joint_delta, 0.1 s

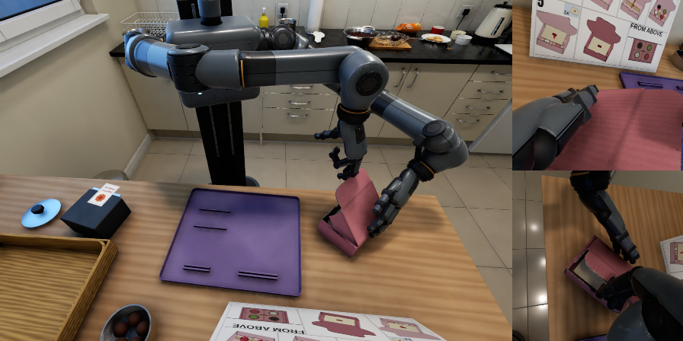R joints 105 0 -72 53 96 -90 47, 506 221 1068, -48 -25 -84, 75 37 -55, 96, tips 17 -13 122, 29 106 123, 6 105 125, -13 40 67. L joints 39 56 -20 70 107 -89 13, 583 303 962, -55 -62 -56, -84 38 40, 28, tips 57 -103 74, 33 -142 96, 6 -153 100, -22 -144 97. Torso joints 655. Camera 883 -89 1481, -66 18 -73, 27 96 -1

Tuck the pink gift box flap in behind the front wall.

R492486492481489513491500t500500500i500500500m500502500r500500500 L502497498494499499497499i500500500m500500501r500500500
